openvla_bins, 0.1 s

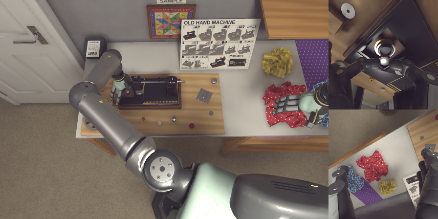R 488 17 811, 1 34 94, -91 -38 15, 126, tips 0 -75 145, 23 74 147, 0 74 147, -23 74 147. L -207 -102 1223, 11 41 91, 73 -66 21, 13, tips 0 18 129, 23 -91 138, 0 -12 131, -23 -91 139. Base. Camera 1199, -1 -34 -94

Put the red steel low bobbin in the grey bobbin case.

128 128 128 128 128 128 255 128 128 128 128 128 128 128 128 128 128 128 128 128 128 130 129 128 128 0 128 128 128 128 128 128 128 128 128 128 128 128 128 128 128
